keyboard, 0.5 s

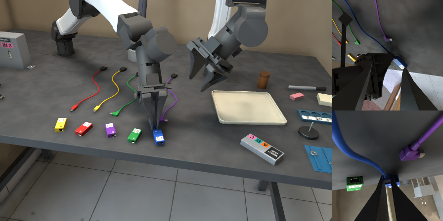R -13 427 559, 16 72 -67, 98 -4 20, 10. L 97 326 619, -60 79 -8, 59 38 -71, 44. Camera 445, 2 56 83, 100 -4 0

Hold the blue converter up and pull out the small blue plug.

R> a5 r32 w13 q14 x10 L> a11 s5 k6 e11 j2
